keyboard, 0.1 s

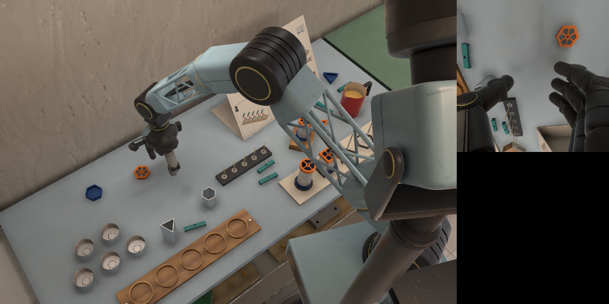R -196 1210 831, 1 100 -1, -49 1 87, 63, tips 0 -45 176, 30 42 178, 0 42 178, -30 42 178. Base. Camera 1349, 0 81 58, 100 0 0

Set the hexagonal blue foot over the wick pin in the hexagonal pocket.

> a24 f5 s4
